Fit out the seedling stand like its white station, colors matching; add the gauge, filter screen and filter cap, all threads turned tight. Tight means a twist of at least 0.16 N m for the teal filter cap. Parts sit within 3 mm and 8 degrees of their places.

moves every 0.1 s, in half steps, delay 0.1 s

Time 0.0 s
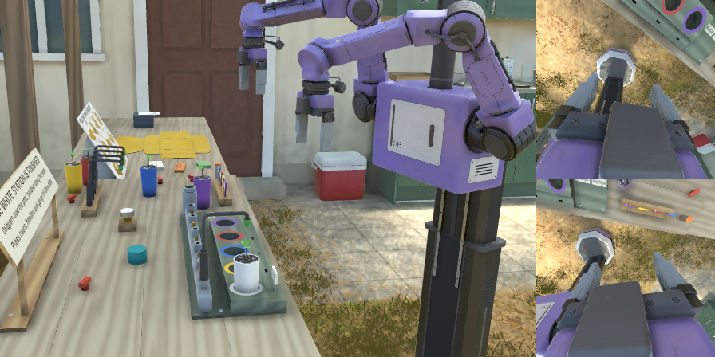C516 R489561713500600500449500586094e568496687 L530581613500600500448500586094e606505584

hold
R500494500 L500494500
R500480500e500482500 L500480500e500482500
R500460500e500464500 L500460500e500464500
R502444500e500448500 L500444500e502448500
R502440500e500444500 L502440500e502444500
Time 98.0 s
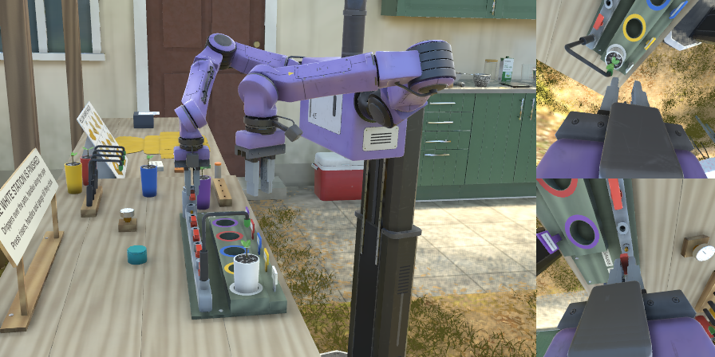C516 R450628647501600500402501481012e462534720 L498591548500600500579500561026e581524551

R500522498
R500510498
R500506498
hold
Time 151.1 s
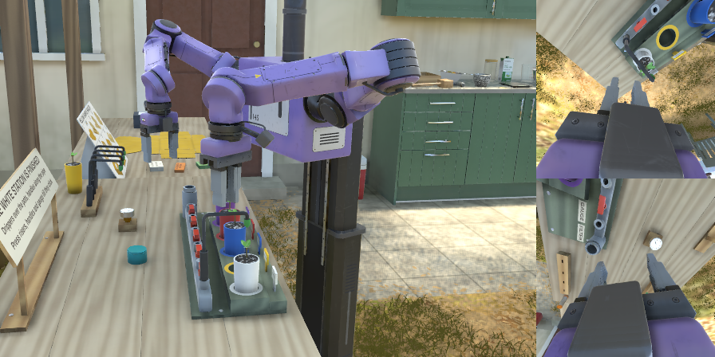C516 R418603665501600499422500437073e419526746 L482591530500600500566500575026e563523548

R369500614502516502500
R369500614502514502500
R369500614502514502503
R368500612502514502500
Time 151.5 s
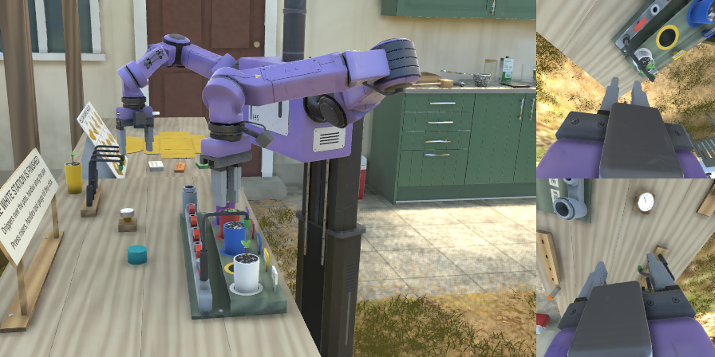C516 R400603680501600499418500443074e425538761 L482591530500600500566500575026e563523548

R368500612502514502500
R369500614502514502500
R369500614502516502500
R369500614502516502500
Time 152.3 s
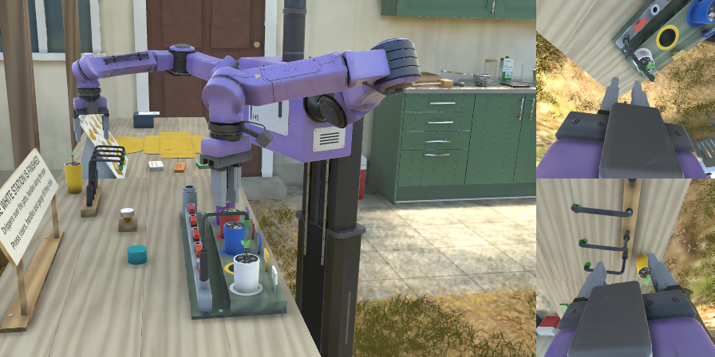C516 R357603716501600499410500457076e425541763 L482591530500600500566500575026e563523548

R396546588502512502500
R428560562
R456564539
R481552518
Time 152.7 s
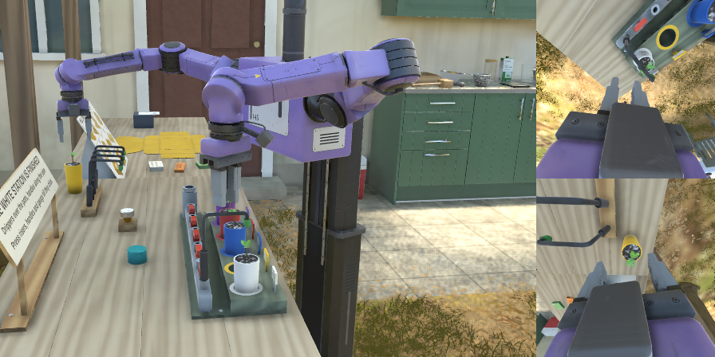C516 R342610729501600499407501462076e420541755 L481591530500600500566500575026e563523548

R491536508
R496520503
hold
hold
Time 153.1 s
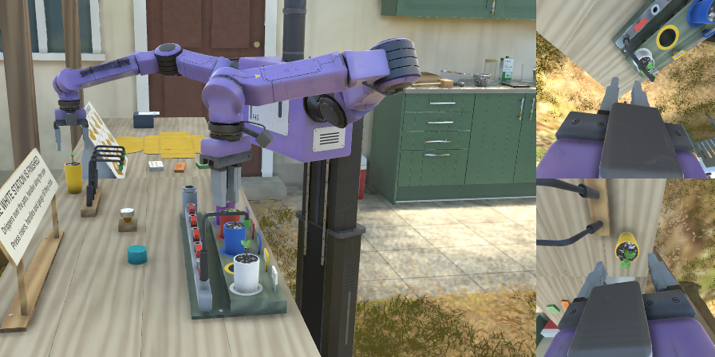C516 R340616730501600500407500463076e419542753 L482591530500600500566500575026e563523548

R500502500
hold
hold
R500502500
R498518500
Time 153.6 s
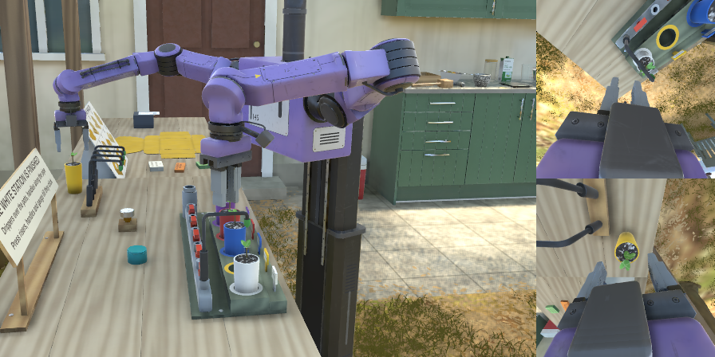C516 R340616730500600500407500463076e419542753 L482591530500600500566500575026e563523548

R494538503
R494566503
R496584503
R498586502
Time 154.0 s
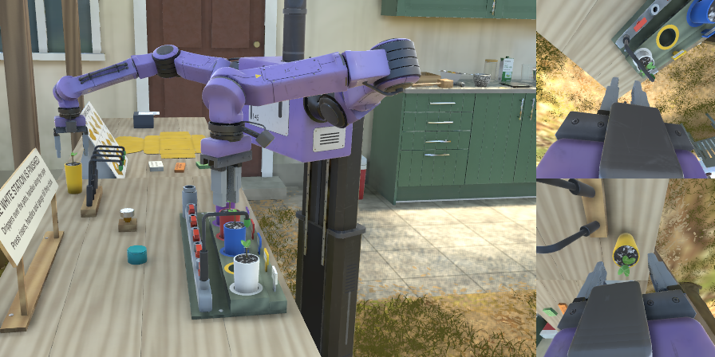C516 R340625731501600500407500463076e417544751 L482591530500600500566500575026e563523548

R500572500
R500548500
R500524500500500502476
hold
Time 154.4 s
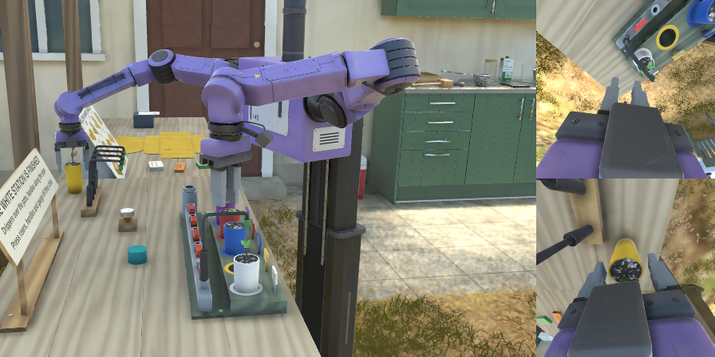C516 R339635731500600500407500463074e415548748 L482591530500600500566500575026e563523548

hold
hold
R500496500
R500476500
R500448500e510490519
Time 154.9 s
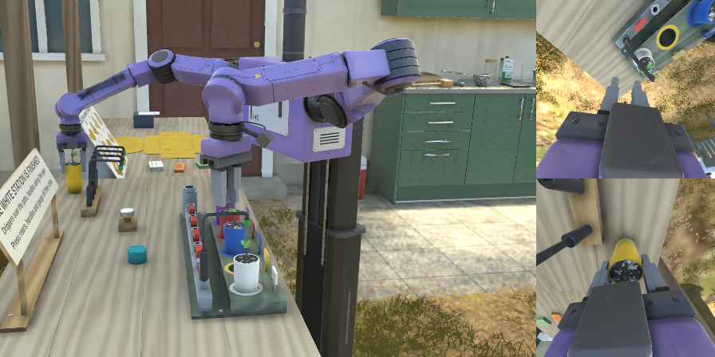C516 R339635731500600500407500463054e415547749 L482591530500600500566500575026e563523548

R502408500e517476527
R502376500e520468529
R502356500
R502346500
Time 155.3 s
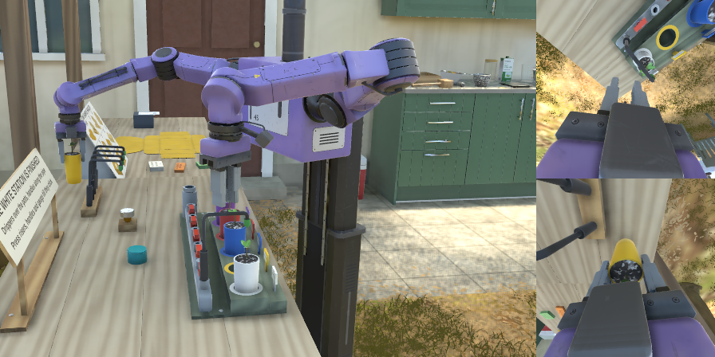C516 R339620731500600500407500463054e418543753 L482591530500600500566500575026e563523548

R500348500
R500356498
R500378500
R500406500
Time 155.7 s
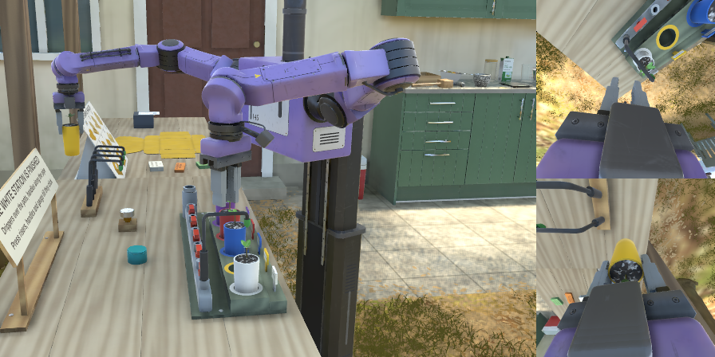C516 R339594731500600500407500463054e420536754 L482591530500600500566500575026e563523548

R502442500
hold
R500490500
hold
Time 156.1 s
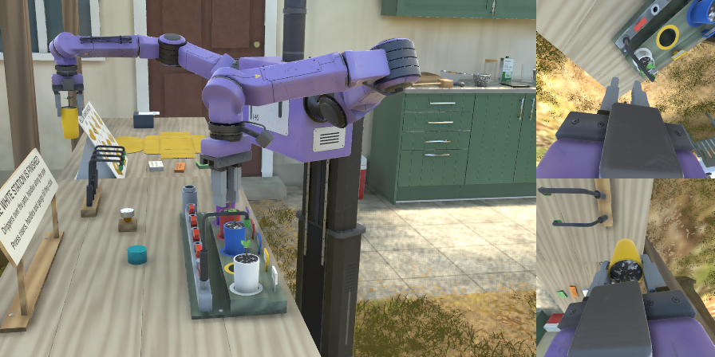C516 R340587731500600500407500463054e421534753 L482591530500600500566500575026e563523548

hold
hold
B496500497
B485500488
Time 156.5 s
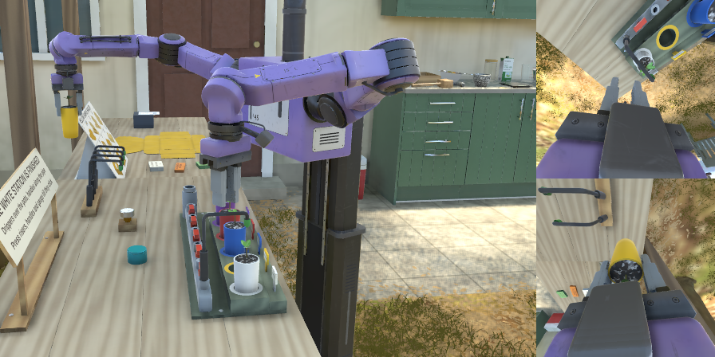C516 R339587731500600500407500463054e421534754 L482591530500600500566500575026e563523548

B469501474
R510496510 L505494507 B455502462
B446502455
B443502454
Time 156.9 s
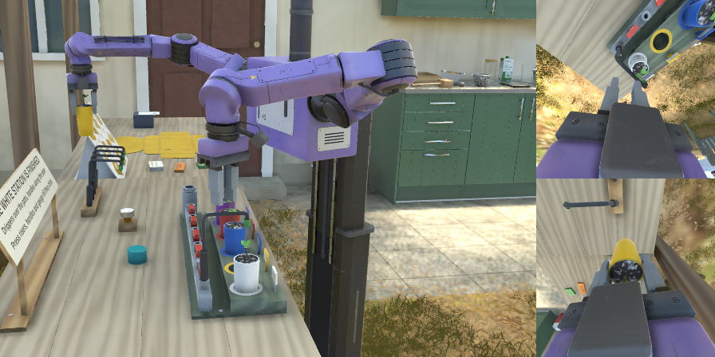C516 R356587753500600501404501471054e444534772 L481592541500600500572499570026e564523554

R504494501 B446502456
R497496494500502500500 B455502463
R492500491 B469501476
R492502491 B486500490
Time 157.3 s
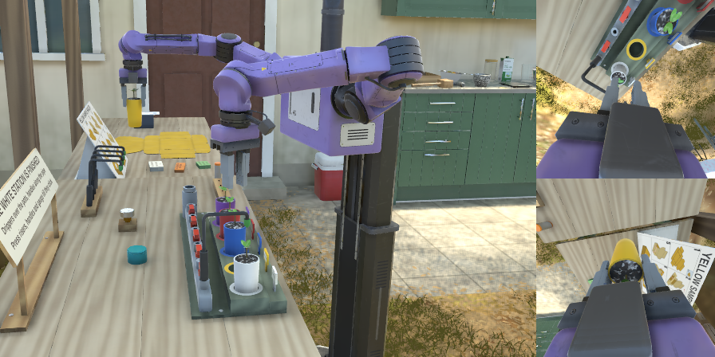C516 R389586787499600500401499484054e472534791 L485591560499600500580501560026e567523560

R490502492 L495506495 B497500505
B501500517
L497504494 B501500531
R503496495500498500500 L506500497 B501500544
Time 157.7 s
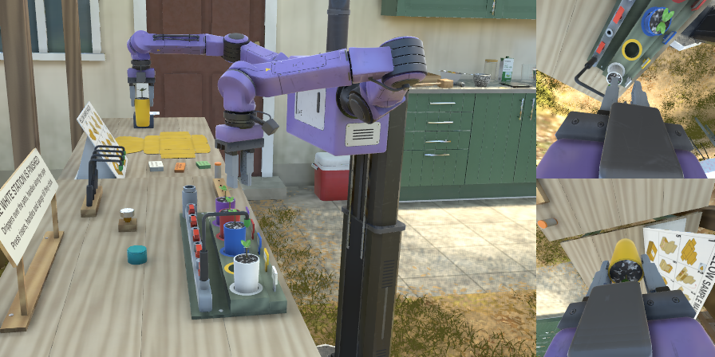C516 R385587781500600500402500481054e468534787 L488592558500600500578500562026e574523561

R507494497 L510496498 B500500556
R503496495 B499500565
R499498494 L504500497 B499500571
R497500494502500500500 B500500576
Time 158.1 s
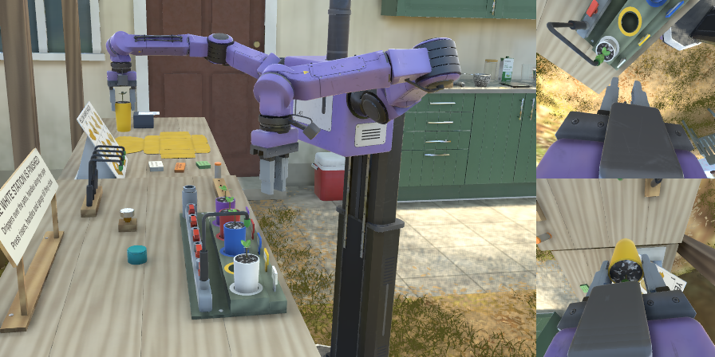C516 R373587750500600499407500464054e452534768 L513591548500600500567500575026e598523566

B501500578
B500500579
B500500576
B500500571
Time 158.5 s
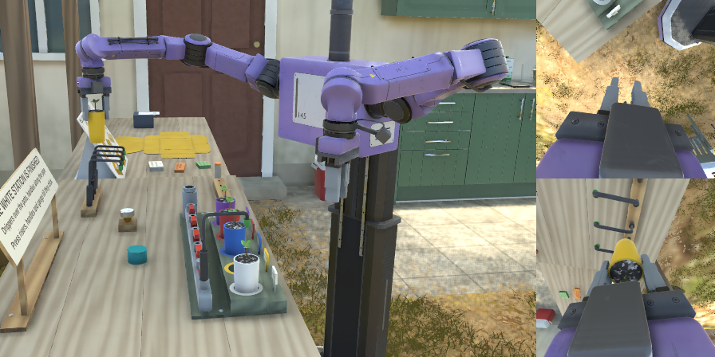C516 R364587700500600500419500442054e437533741 L550592540500600500546500589026e625524577

B500500563
R500498502 B500500554
R499498504 B500500542
L498500500 B500500529
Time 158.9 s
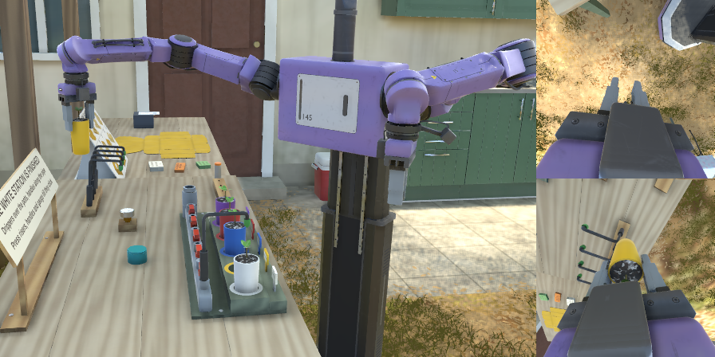C516 R365587668500600500429500429054e431533720 L575591540500600500531500595026e643524589

R499500506 B500500516
R499500506 L496498501
R499500506
hold
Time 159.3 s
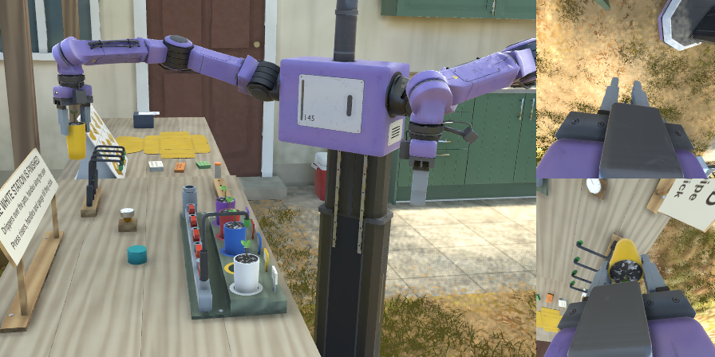C516 R366587663500600500431500427054e430533717 L579591540500600500528500596026e645523591

hold
hold
hold
R523494483
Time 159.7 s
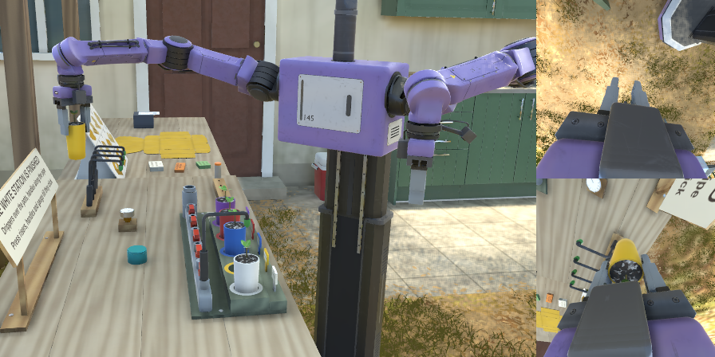C516 R366587663500600500431500427054e430533718 L579591540500600500528500596026e645523591

R546492463
R580488436
R606486415
R626486401
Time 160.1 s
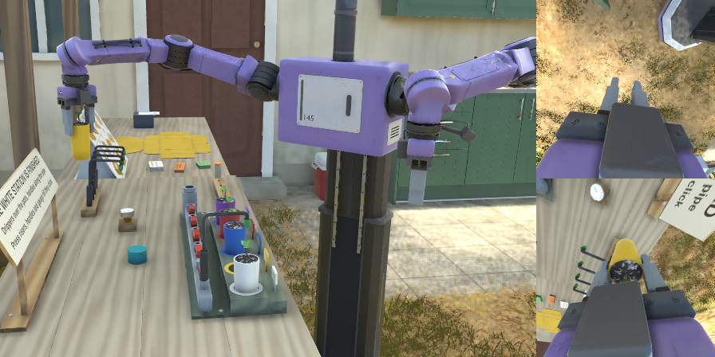C516 R373586657500600500431500427054e431531719 L578591541500600500528500596026e645523591

R635486394e507472480
R637490393
R636492391
R636496391
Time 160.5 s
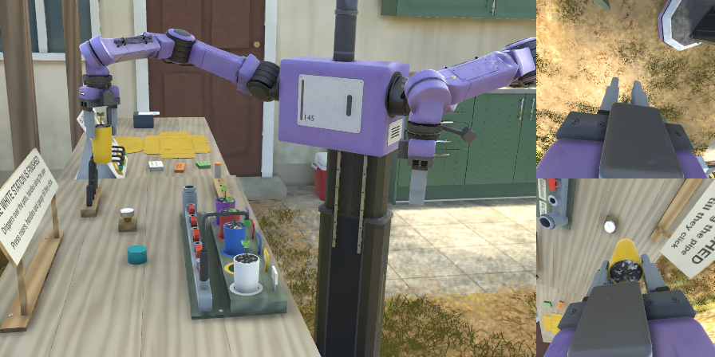C516 R397584638499600501431500427054e432526714 L579591540500600500528500596026e645523591

R638498391e515460430
R640500390e520462421
R640504390e524466412
R638506391e531466405
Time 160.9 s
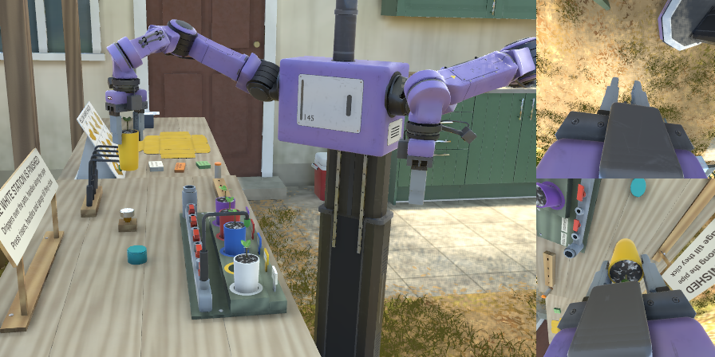C516 R420584620499600501431500427054e435519702 L579591540500600500528500596026e645523591

R638510391e536472398
R638512389e543476392
R638514391e550484387
R638516391e558492385
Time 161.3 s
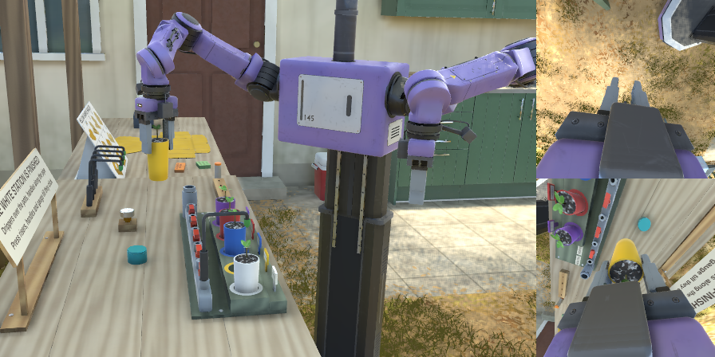C516 R439586605500600501431500427054e442515685 L579591540500600500528500596026e645523591

R638518391e564500384
R638522391e572510385
R638526391e580520385
R636536391e587534386
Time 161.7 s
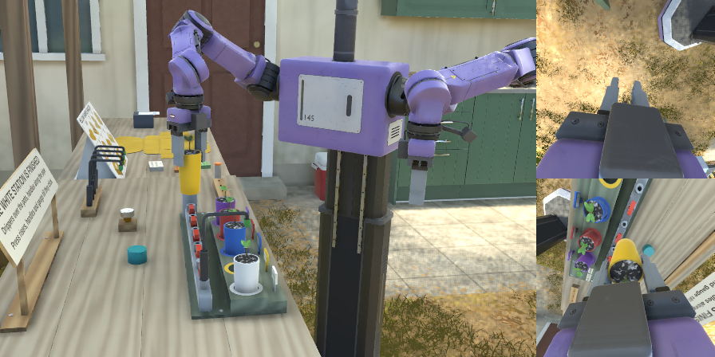C516 R464589585500600501431500427054e453516666 L579591540500600500528500596026e645523591

R631548396
R615566407
R594582426
R562598452
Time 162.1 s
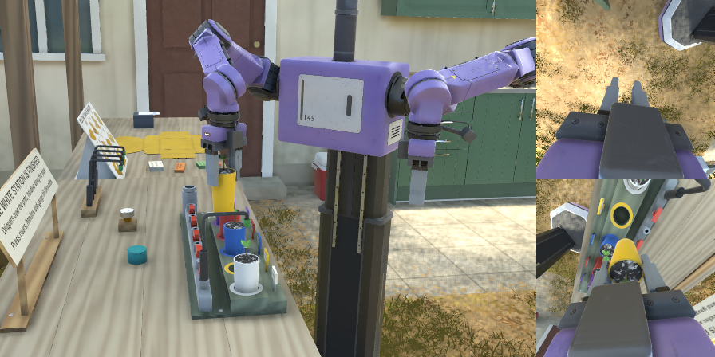C516 R481597571500600501431501427054e467524649 L579591540500600500528500596026e645523591

R532606476
R512606490
R502596498e499552484
R500572500
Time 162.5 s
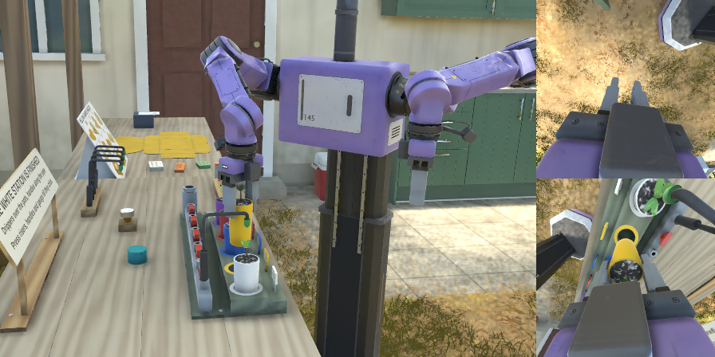C516 R487616567500600501431501427054e471534644 L579591540500600500528500596026e645523591

R500544500
R500522500
hold
hold
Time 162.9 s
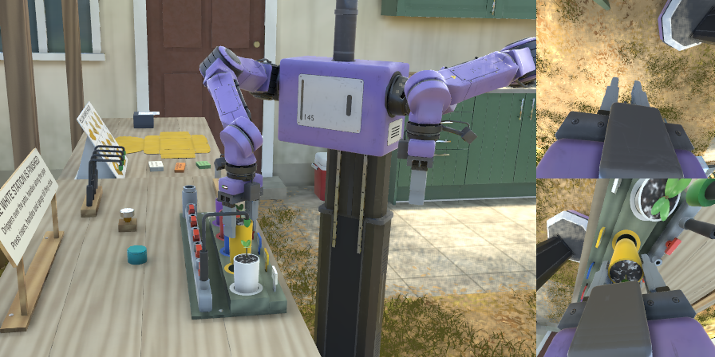C516 R487622567500600500431500427054e470537643 L579591540500600500528500596026e645523591

R500500500
hold
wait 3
R500500498
R501502496
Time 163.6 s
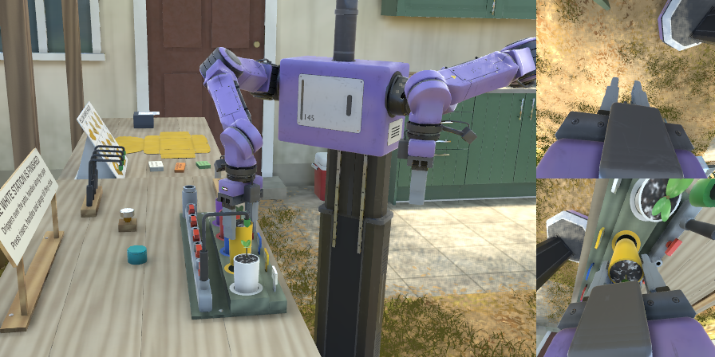C516 R487622567500600500431500427054e471537643 L579591540500600500528500596026e645523591

R501506496
R500510498
R500512500
R500514500
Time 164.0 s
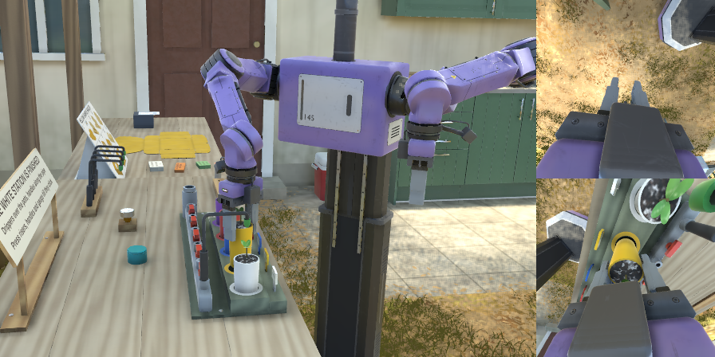C516 R487624566500600500431500427054e471539643 L579591540500600500528500596026e645523591

R500514500
R500514500
R500514500
R500512500
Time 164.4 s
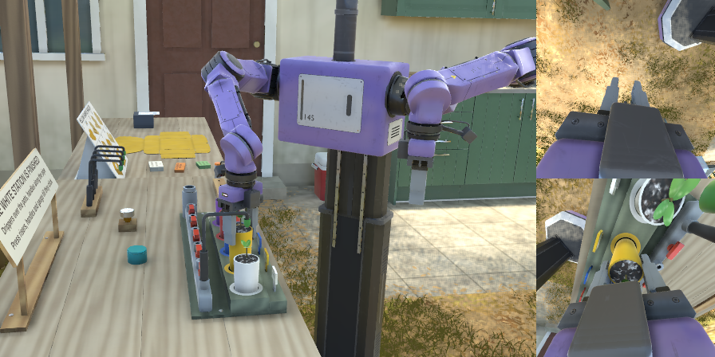C516 R487626566500600500431500427054e472540642 L579591540500600500528500596026e645523591

R500512500
R500512502
R500514502
R498514502
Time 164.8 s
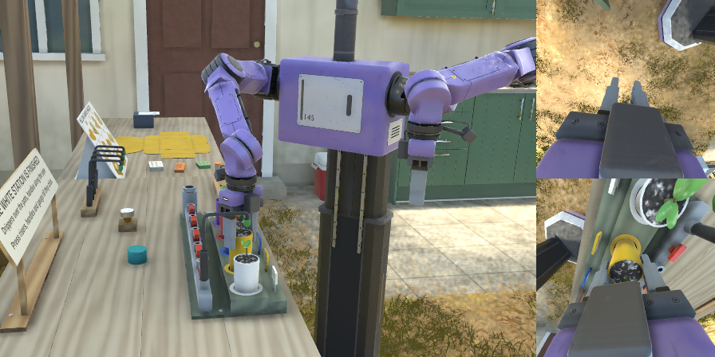C516 R487629566500600500431500427054e472541642 L579591540500600500528500596026e645523591

R498514500
R500514500
R500514500
R500514500
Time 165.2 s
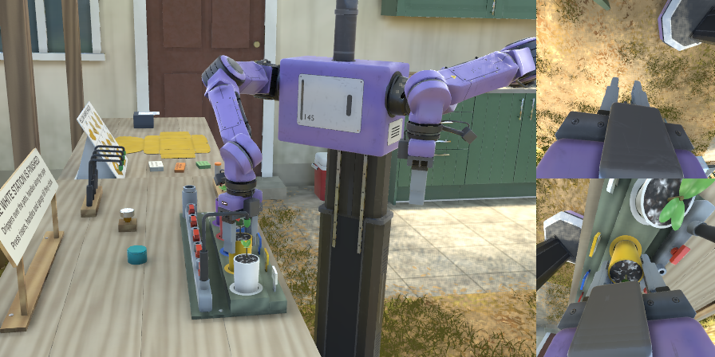C516 R487631566500600500431500427054e472543641 L579591540500600500528500596026e645523591

R500514500
R500514502
R500512502
R500510502
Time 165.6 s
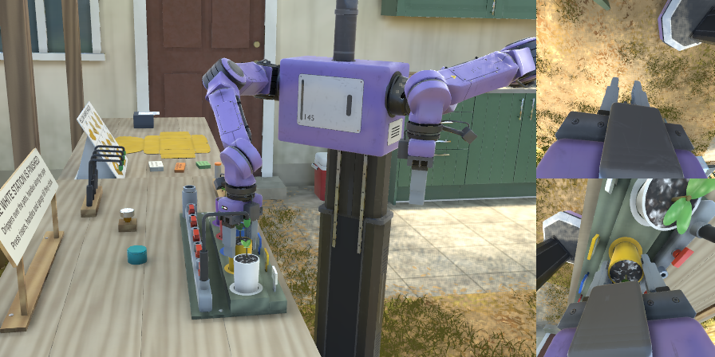C516 R487633566500600500431500427054e472544641 L579591540500600500528500596026e645523591

R500500500
hold
hold
hold
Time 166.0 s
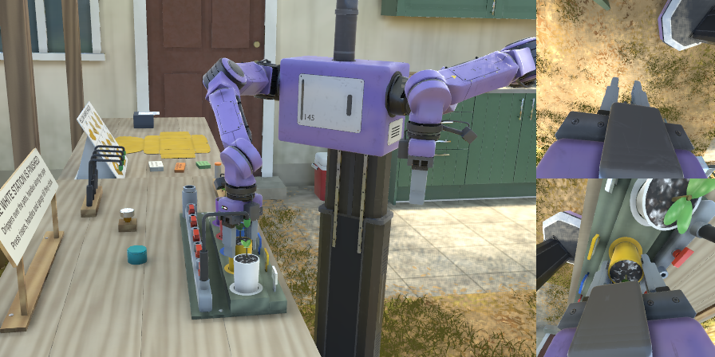C516 R487633566500600500431500427054e472544641 L579591540500600500528500596026e645523591

hold
hold
R500500500500500500516
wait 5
R500498502
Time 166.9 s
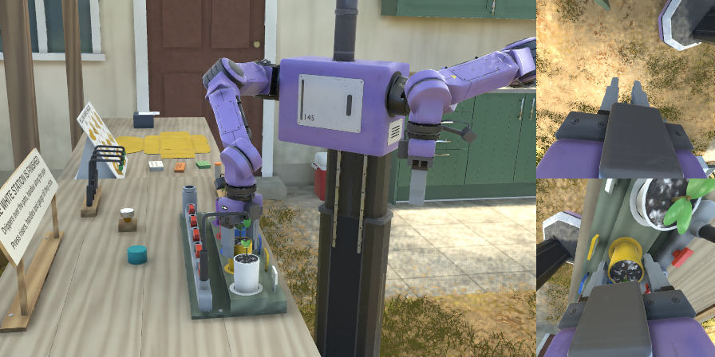C516 R487633566500600500431500427070e472544641 L579591540500600500528500596026e645523591

R500476502
R500448502
R500416500
R500398502
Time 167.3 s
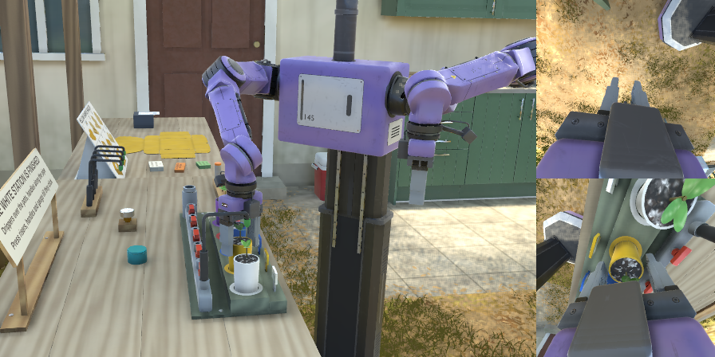C516 R487628566500600500431500427070e472540642 L579591540500600500528500596026e645523591

R493394507500504500500
R481404520500510500500
R455416543500524500500e454432549
R428428570500540498500
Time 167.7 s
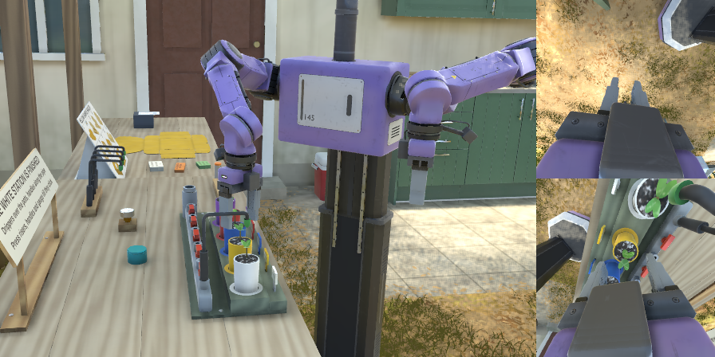C516 R486612568500600500429499430070e469528647 L579591540500600500528500596026e645523591

R404446595500552498500
R388464610500560498495
R384478617500564498500
R382484618500566498495e433448612
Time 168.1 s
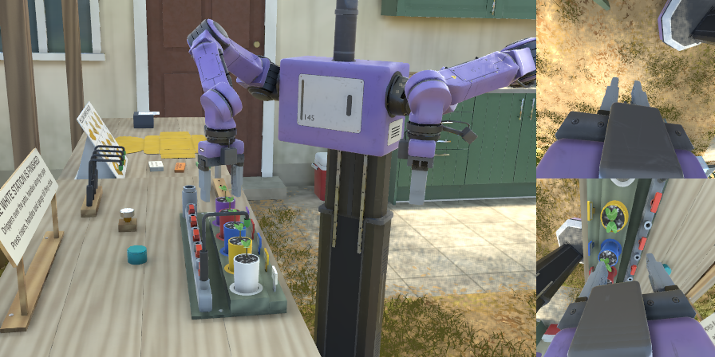C516 R471603582500600499412499452065e457516662 L579591540500600500528500596026e645523591

R382488618500566498500e440458613
R380490620500566498494e446466616
R380490620500566498500e456472616
R380490620500566500495e464478614
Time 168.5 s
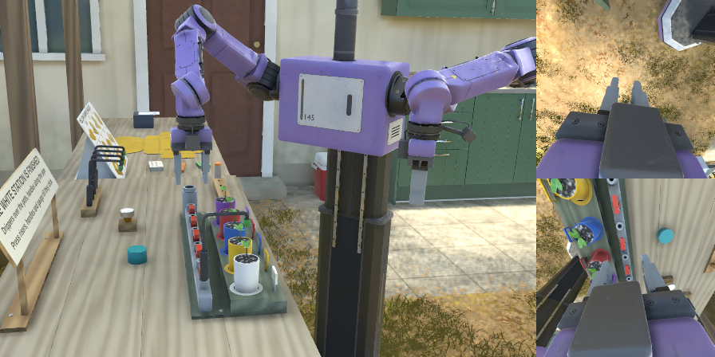C516 R449601603501600497400500492054e447509681 L579591540500600500528500596026e645523591

R380488620500566500500
R380490620500566500494
R380490618498566500500
R380490618498566500495e490498601
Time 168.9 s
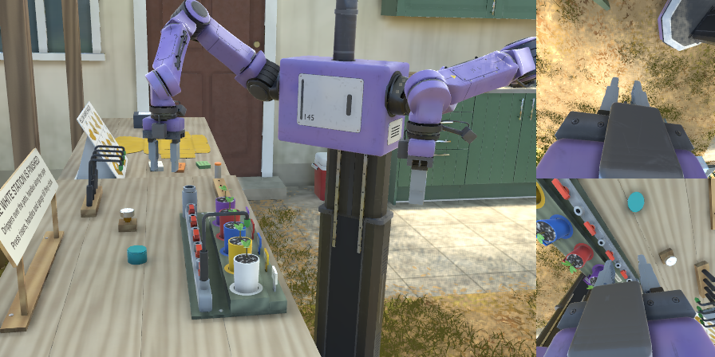C516 R432599620500600496403501524043e443507699 L579591540500600500528500596026e645523591

R380490620500566502500e493502595
R378490620500566502495e498506586
R378490620500566502500e502506577
R378488620500566502497e504506566
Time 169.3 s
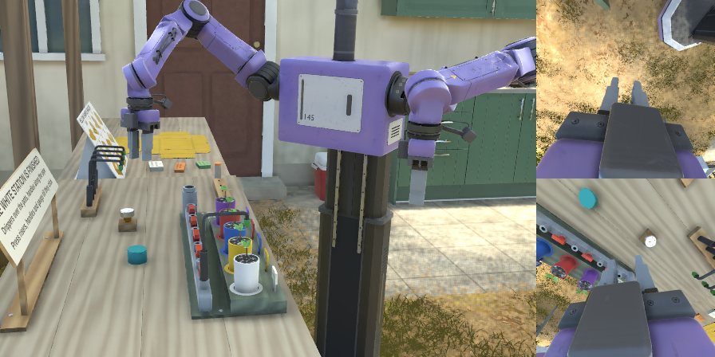C516 R412597639498600495418501558033e442508714 L579591540500600500528500596026e645523591

R378488620500566502500e504506556
R376488621500566502500e504506544
R376494623500566502500e506498521
R378502622500566502500e508486490
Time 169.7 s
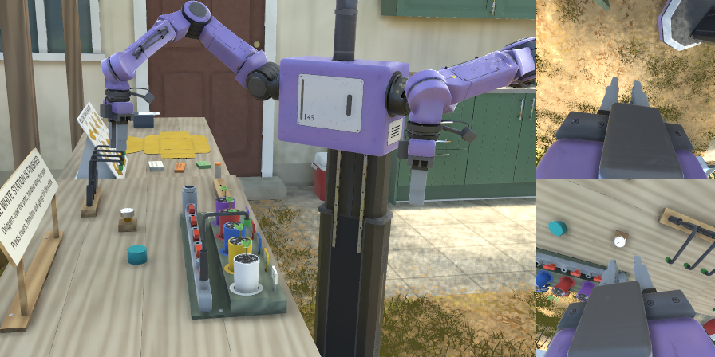C516 R390595660496600495448502586030e443509723 L579591540500600500528500596026e645523591

R387518613501560504500e504486465
R400534598501554504500e491502463
R427550568501538504500
R455558543503524504500
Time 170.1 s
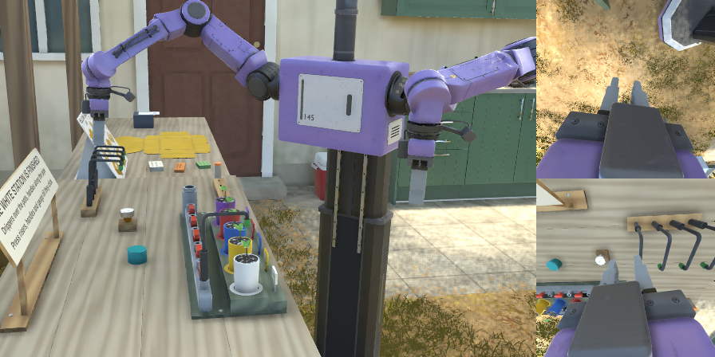C516 R375598675494600497475502597030e442509718 L579591540500600500528500596026e645523591

R477552520
R490536510
R496520503500500502500
hold
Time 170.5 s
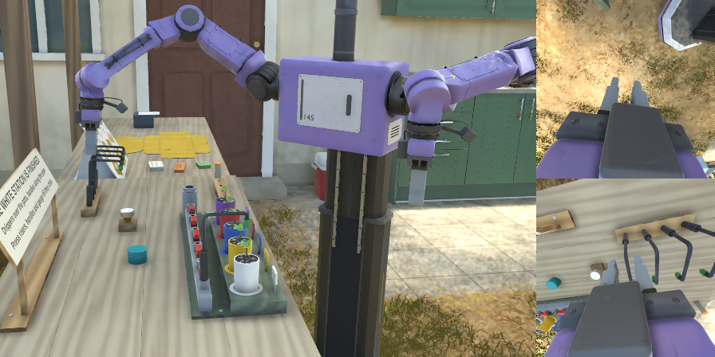C516 R371606679493600498482501598030e440512716 L579591541500600500528500596026e645523591

R500504500
hold
hold
hold
hold
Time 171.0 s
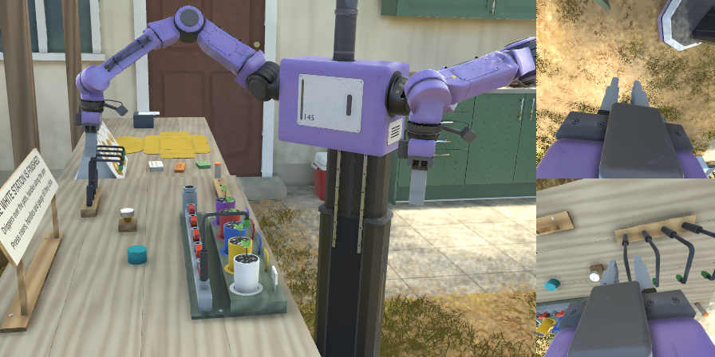C516 R371607679492600498481501598030e439512716 L579591540500600500528500596026e645523591

R496520499502500498500
R489544498
R487578496
R487600496
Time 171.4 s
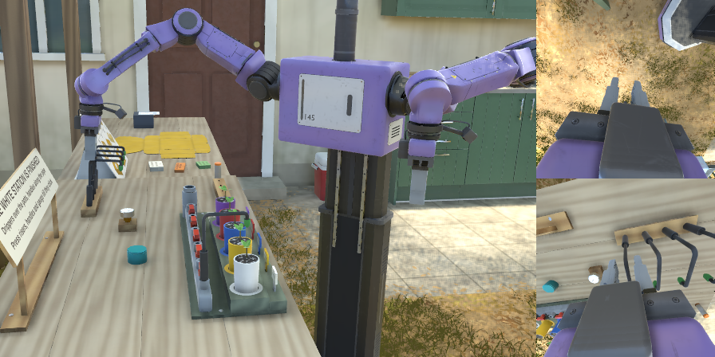C516 R370612679493600499482500598030e437516714 L579591540500600500528500596026e645523591

R489602498e469560485
R494588501e474554491
R496558501
R498530500500500500470
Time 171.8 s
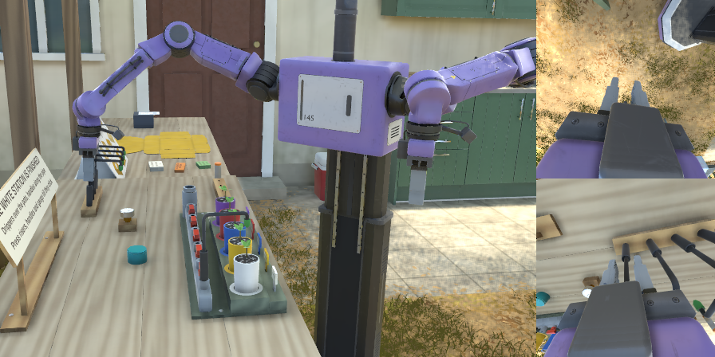C516 R368628679494600499481500598029e432525712 L579591540500600500528500596026e645523591

hold
hold
hold
R500498500
R502476502
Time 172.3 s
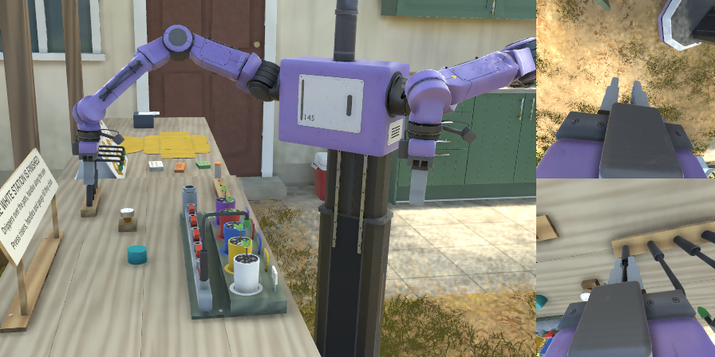C516 R368629678494600499482500598011e432526712 L579591540500600500528500596026e645523591

R504448499
R511420492
R525412479
R546416451
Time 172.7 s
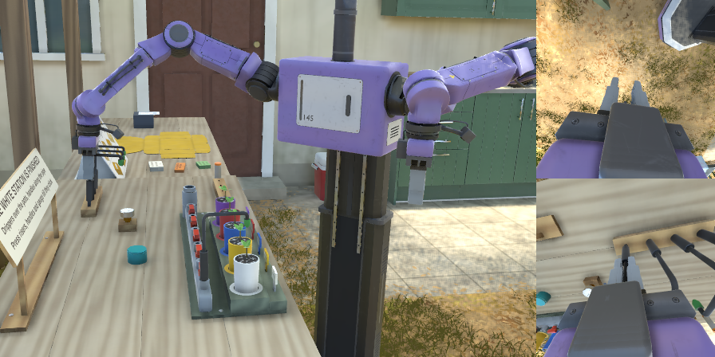C516 R369621678494600499482500598011e435519713 L579591541500600500528500596026e645523591

R569428420e536436473
R588446392502500498500e537440457
R599462378
R606476372
